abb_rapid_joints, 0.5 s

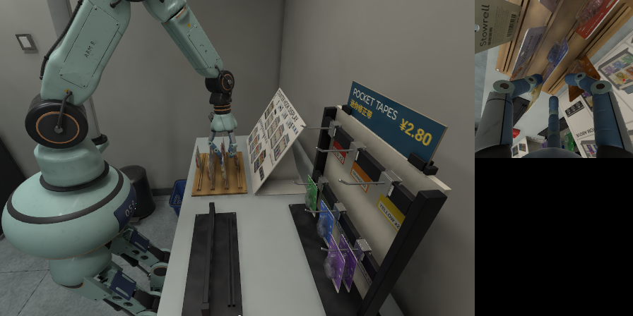R joints -28 27 114 -20 36 42, 390 179 100, 4 -14 -99, 100 4 4, 42, tips 0 -29 146, 25 14 147, -26 14 147. Torso joints 287. Base. Camera 400 -563 530, 3 85 -53, 100 -5 -2
MoveAbsJ [-28.4,26.6,114.1,-19.7,36.4,42.2], vmax, fine, tool0;
g_MoveTo 42.3;
Set_thumb [0.0,-29.1,146.4];
Set_index [25.1,14.3,146.8];
Set_middle [-25.5,14.5,146.8];
Set_torso [286.9];
Set_base [0.0,0.0,0.0];

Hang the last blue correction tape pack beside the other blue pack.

MoveAbsJ [-30.7,26.9,113.6,-26.5,39.0,53.2], vmax, fine, tool0;
g_MoveTo 41.9;
Set_index [25.3,14.3,146.8];
Set_middle [-25.7,14.4,146.7];
Set_base [0.0,-0.2,0.0];
